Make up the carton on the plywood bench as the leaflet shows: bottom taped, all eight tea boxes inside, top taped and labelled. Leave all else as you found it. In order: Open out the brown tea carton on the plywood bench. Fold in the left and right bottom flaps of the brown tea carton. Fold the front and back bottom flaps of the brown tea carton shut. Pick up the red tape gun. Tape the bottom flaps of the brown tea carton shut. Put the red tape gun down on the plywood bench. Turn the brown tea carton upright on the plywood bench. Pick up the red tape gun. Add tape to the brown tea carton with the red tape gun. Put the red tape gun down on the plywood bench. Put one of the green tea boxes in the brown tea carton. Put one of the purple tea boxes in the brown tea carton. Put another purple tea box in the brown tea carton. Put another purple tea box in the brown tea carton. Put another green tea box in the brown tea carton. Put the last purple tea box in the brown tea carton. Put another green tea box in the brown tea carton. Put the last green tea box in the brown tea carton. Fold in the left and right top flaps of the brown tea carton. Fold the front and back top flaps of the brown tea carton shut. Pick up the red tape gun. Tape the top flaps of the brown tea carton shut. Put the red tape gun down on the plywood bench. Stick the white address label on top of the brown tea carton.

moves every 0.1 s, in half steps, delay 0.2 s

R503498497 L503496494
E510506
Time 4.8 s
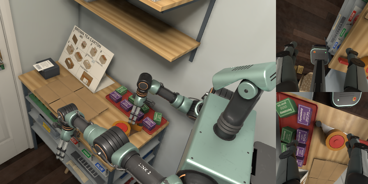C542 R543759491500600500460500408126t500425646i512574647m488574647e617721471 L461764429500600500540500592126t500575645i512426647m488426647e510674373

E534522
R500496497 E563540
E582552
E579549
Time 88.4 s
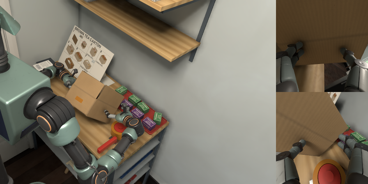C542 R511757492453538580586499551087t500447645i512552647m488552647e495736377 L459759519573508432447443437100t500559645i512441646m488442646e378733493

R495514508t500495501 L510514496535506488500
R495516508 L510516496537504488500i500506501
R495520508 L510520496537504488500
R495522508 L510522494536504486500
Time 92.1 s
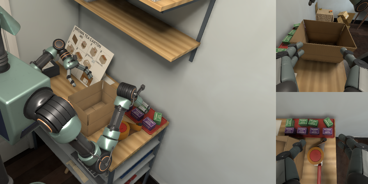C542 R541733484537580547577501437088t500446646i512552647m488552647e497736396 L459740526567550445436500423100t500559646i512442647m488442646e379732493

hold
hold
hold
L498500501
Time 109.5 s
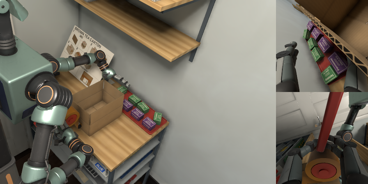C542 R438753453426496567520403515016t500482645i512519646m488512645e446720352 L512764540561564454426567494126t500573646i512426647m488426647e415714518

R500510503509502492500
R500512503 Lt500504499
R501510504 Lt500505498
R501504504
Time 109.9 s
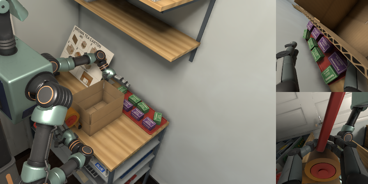C542 R438755453426496567516402512017t500482645i512520646m488512645e445721353 L512764540561564454426567495126t500573647i512426647m488426647e415714518

Lt500506497
Rt500531483m500483492
Lt500506497
Lt500506497
Lt500506497
R501498504505500493500
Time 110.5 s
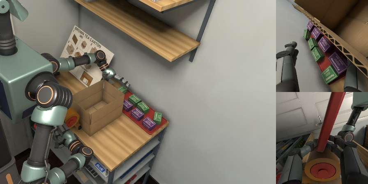C542 R438757453426496567516402512017t500482645i512520646m488512645e445722354 L512764540562564454426567495126t500574646i512426647m488426647e415714518

R509494505505498493500
R521492507506498495500 Lt500506498
R518500506
R507510505506500495500 L495502494
Ri500470486m500484493
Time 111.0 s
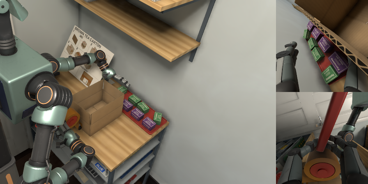C542 R440757453425496566516402512017t500482645i512520646m488512645e448723354 L512764540562564454426567495126t500575645i512426647m488426647e415714518

R499500506
hold
Lt500504498
Lt500504497
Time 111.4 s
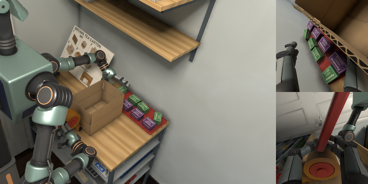C542 R441758453424496565516402513017t500482645i512521646m488512645e448724355 L512764540562564454426567495126t500576646i512426647m488426647e415714518

hold
R502494506506502495500
R508484509498502501500
R513472516491500508500
R514466517488500510500
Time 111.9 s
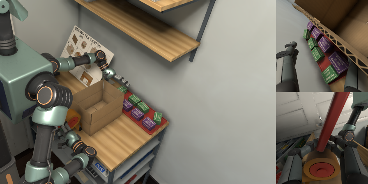C542 R441758453424496565516402513017t500482645i512521646m488512645e448724355 L512764540562564454426567495126t500575645i512426647m488426647e415714518

R515464519486500511500
R520456525483500514500 Lt500503499
R525450534481500515500
R528452539484502515500
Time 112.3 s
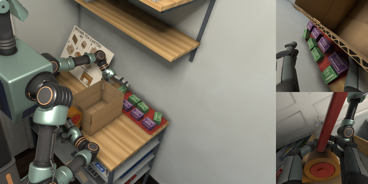C542 R444753456424497565526407525017t500482645i512520646m488512645e452723354 L512764540561564454426567495126t500576644i512426647m488426647e415714518

R527466537486504511500 Lt500503499
R517480525492502506500 Lt500504499
R506494508
R493504472502504499500
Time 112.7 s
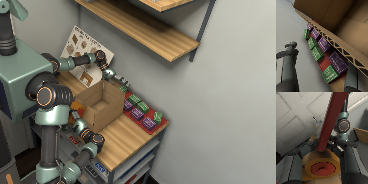C542 R449744463424497565537416539017t500482645i512520646m488513645e459724356 L512764541562564455427568496126t500574645i512426647m488426647e415714518

R487506439502504499500
R496504418t500532482 Lt500505498
R512500416 Lt500504498
R531498421504500499500 Lt500501500
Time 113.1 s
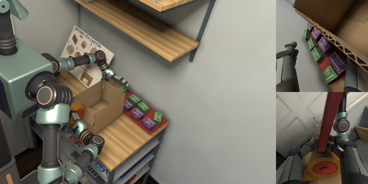C542 R449744459425497566539417541016t500482645i512519645m488513646e463718350 L512764540562564454426568495126t500575646i512426647m488426647e415714518

R542496431505500496500 Lt500499501
R530494461505500496500 Lt500497501
Lt500496501
R494494499
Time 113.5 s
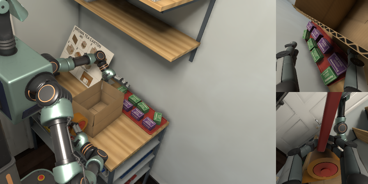C542 R455744440425497566538417540016t500483645i512519646m488513646e486695342 L512764539561564454426566494126t500579644i512426647m488426647e415714518

hold
hold
hold
hold
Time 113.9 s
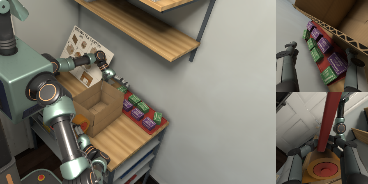C542 R456744439425497566538416539016t500483645i512519646m488513646e489692343 L512764540561564454426566494126t500575645i512426647m488426647e414714517

hold
hold
hold
hold
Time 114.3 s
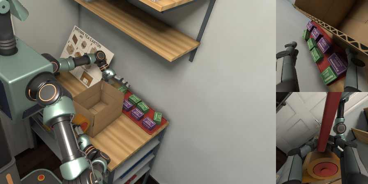C542 R457744439425497566538416539016t500483645i512519646m488513646e489692343 L512765540561564454426566494126t500575645i512426647m488426647e415714518

R496498501
hold
hold
R535504480502496496500 L491480520
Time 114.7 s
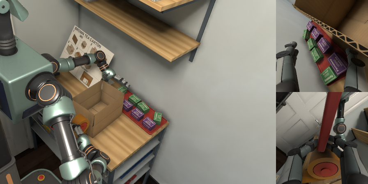C542 R456744439425497566538416539016t500483645i512519646m488513646e489693343 L512765540561564454426566494126t500575645i512426647m488426647e415714518

R575508463502494493500 L481464541t500496500i500504500m500504500
R597510471501494494500 L473456547498498501500t500488500i500512500m500512500
R596508495500496497500 L469456538497498502500t500488500
R595504513497496497500 L458452534494496502500t500490499i500510499m500510499
